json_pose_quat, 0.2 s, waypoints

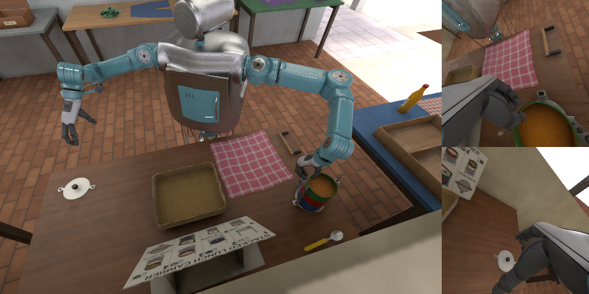R 440 -380 1076, 0 0 -100, 100 0 0, 96, tips 15 -12 123, 21 106 124, 4 106 125. L 343 533 961, 16 38 -91, 36 84 42, 16, tips 16 -31 124, 22 -62 125, 4 -62 125. Base. Camera 826 274 1664, -60 -14 -79, -25 97 1
{"right": {"position": [0.440, -0.380, 1.076], "rotation": [0.002, 0.706, 0.708, -0.001], "gripper": 0.096, "thumb": [0.015, -0.012, 0.123], "index": [0.021, 0.106, 0.124], "middle": [0.004, 0.106, 0.125]}, "left": {"position": [0.343, 0.533, 0.961], "rotation": [0.044, 0.196, 0.957, 0.208], "gripper": 0.016, "thumb": [0.016, -0.031, 0.124], "index": [0.022, -0.062, 0.125], "middle": [0.004, -0.062, 0.125]}, "base": [0.000, 0.000, 0.000]}

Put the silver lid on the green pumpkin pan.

{"left": {"position": [0.343, 0.533, 0.997], "rotation": [0.043, 0.196, 0.957, 0.208], "gripper": 0.022, "thumb": [0.015, -0.028, 0.124], "index": [0.021, -0.065, 0.125], "middle": [0.004, -0.065, 0.125]}}
